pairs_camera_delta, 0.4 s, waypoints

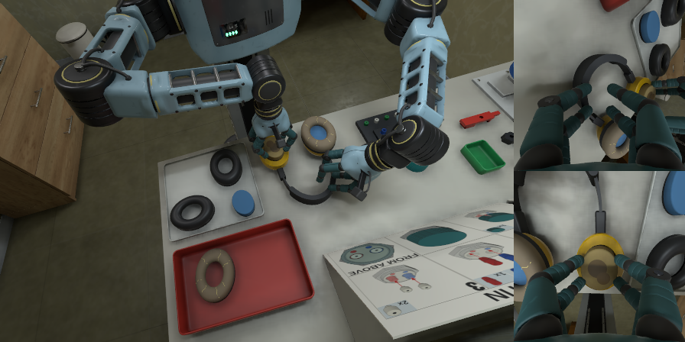R 44 -67 687, 13 49 86, -95 31 -3, 40, tips 18 -28 130, 19 28 131, -19 28 131, -19 -29 131. L 173 14 625, -43 29 85, -81 -53 -23, 20, tips 19 18 131, 19 -18 131, -19 -18 131, -19 18 131. Base. Camera 626, -13 -49 -86

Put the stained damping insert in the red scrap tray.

R: position x=-4 y=-19 z=-34 rotation rx=+0.1 ry=+0.0 rz=+0.0 grip=-15 thumb thumb_x=+0 thumb_y=+6 thumb_z=-1 index index_x=+0 index_y=-10 index_z=-2 middle middle_x=+0 middle_y=-10 middle_z=-2 ring ring_x=+0 ring_y=+9 ring_z=-2 | L: position x=+0 y=+3 z=+5 rotation rx=-0.3 ry=-0.2 rz=+0.2 grip=+1 thumb thumb_x=+0 thumb_y=+0 thumb_z=+0 index index_x=+0 index_y=+0 index_z=+0 middle middle_x=+0 middle_y=-24 middle_z=+4 ring ring_x=+0 ring_y=+0 ring_z=+0 | base forward=+0 left=+0 turn_left=+0.0
